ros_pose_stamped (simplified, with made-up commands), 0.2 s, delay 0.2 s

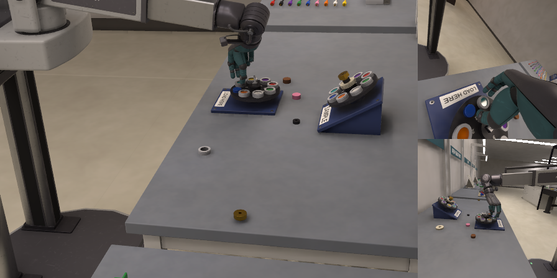R 620 31 76, 0 0 -100, -48 87 0, 39, tips 15 20 122, 24 74 123, 7 75 123, -9 30 74, -18 32 65. Base. Camera 969 -1817 831, -21 87 -45, 98 20 -7
pose: {position: {x: 0.6202, y: 0.0309, z: 0.0765}, orientation: {x: 0.250, y: -0.968, z: 0.002, w: 0.003}}
gripper: {position: 0.0390}
thumb: {thumb_x: 0.0145, thumb_y: 0.0204, thumb_z: 0.1223}
index: {index_x: 0.0243, index_y: 0.0738, index_z: 0.1227}
middle: {middle_x: 0.0066, middle_y: 0.0749, middle_z: 0.1226}
ring: {ring_x: -0.0085, ring_y: 0.0299, ring_z: 0.0740}
little: {little_x: -0.0176, little_y: 0.0315, little_z: 0.0646}
base: {forward: 0.0000, left: 0.0000, turn_left: 0.000}

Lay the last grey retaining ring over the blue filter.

pose: {position: {x: 0.6091, y: -0.0710, z: 0.0933}, orientation: {x: 0.018, y: -1.000, z: 0.001, w: 0.003}}
gripper: {position: 0.0386}
thumb: {thumb_x: 0.0145, thumb_y: 0.0208, thumb_z: 0.1218}
index: {index_x: 0.0233, index_y: 0.0747, index_z: 0.1230}
middle: {middle_x: 0.0066, middle_y: 0.0752, middle_z: 0.1226}
ring: {ring_x: -0.0085, ring_y: 0.0309, ring_z: 0.0771}
little: {little_x: -0.0178, little_y: 0.0328, little_z: 0.0707}
base: {forward: -0.0001, left: 0.0001, turn_left: 0.000}
